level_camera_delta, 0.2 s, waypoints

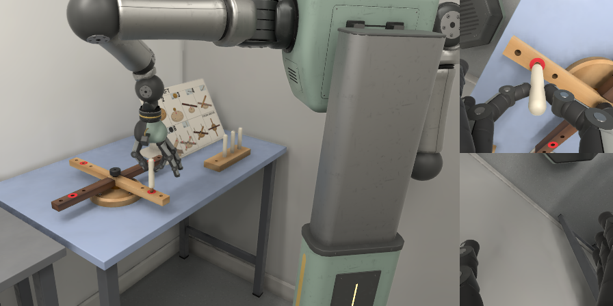R 471 572 1327, 0 100 1, -98 0 -18, 126, tips 0 -75 145, 23 74 147, 0 74 147, -23 74 147. L -203 500 1046, -1 100 2, -100 -1 7, 10, tips 0 16 144, 23 -79 145, 0 -12 145, -23 -79 145. Base. Camera 1477, 2 39 92, 100 -5 0

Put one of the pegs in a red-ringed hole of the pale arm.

R500500500500500500500 L500505501500500500490t500474486i500499500m500537476r500500500
